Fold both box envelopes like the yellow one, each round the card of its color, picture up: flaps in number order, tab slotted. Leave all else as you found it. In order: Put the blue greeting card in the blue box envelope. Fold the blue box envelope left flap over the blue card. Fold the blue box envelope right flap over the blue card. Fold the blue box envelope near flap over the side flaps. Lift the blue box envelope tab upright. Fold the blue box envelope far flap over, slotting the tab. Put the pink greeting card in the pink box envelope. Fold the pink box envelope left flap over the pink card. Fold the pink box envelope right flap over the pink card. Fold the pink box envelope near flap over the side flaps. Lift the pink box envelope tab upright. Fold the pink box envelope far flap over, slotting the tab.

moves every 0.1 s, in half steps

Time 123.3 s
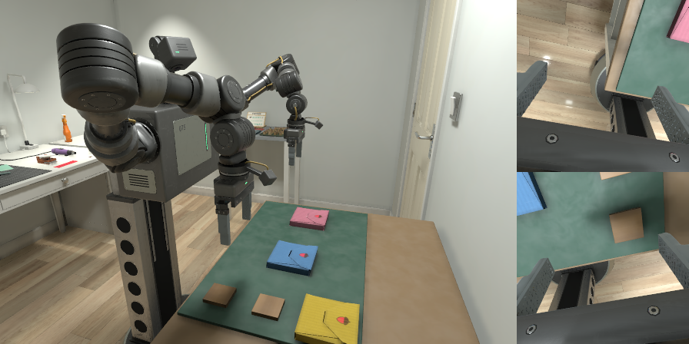C519 R484589407500600500466500406110e439502368 L533589543500600501466500406110e526503602

hold
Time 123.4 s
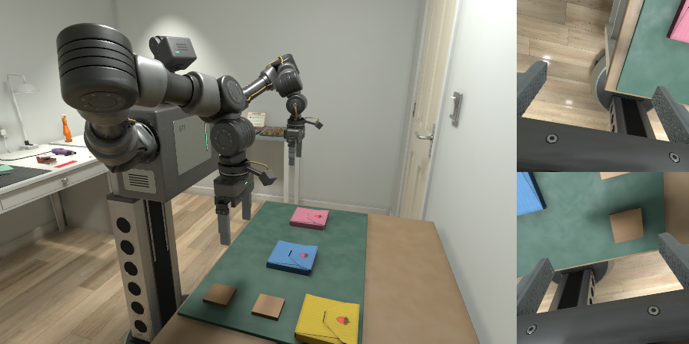C519 R484589407500600500466500406110e439502368 L533589543500600501466500406110e526503602

done
